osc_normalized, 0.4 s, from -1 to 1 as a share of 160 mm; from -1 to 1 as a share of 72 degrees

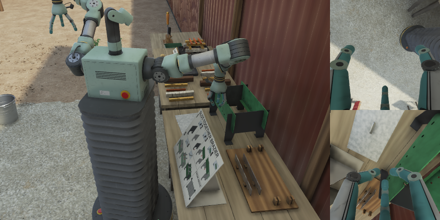R 251 -499 205, 0 -1 -100, 36 -93 1, 26, tips 0 -21 146, 18 11 146, -18 10 146. L 408 480 553, 0 0 -100, 0 -100 0, 142, tips 0 82 147, 71 -41 147, -71 -41 147. Base. Camera -1163 -480 1075, 82 17 -55, 19 -98 -2

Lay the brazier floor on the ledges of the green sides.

[0.110, 0.427, -0.438, 0.003, -0.002, 0.010, 0.63, 0.000, 0.000, 0.000, 0.000, 0.000, 0.000, 0.000, 0.000, 0.000, 0.004, -0.003, 0.000, 0.000, 0.000, 0.000, -1.00, 0.000, 0.000, 0.000, 0.000, 0.000, 0.000, 0.000, 0.000, 0.000, 0.000, 0.000, 0.000]
